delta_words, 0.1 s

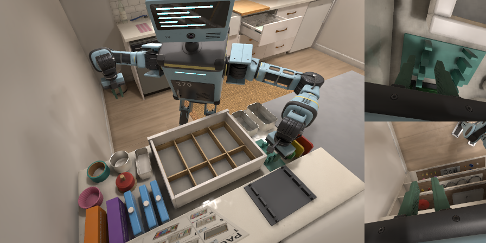R -399 607 789, 0 100 0, 92 0 40, 22. L 390 743 446, 0 100 1, -40 -1 92, 34. Base. Camera 802, -4 73 68, 100 6 0

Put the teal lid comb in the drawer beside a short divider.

R right 0 L down 21 tipaway 0 B500500500
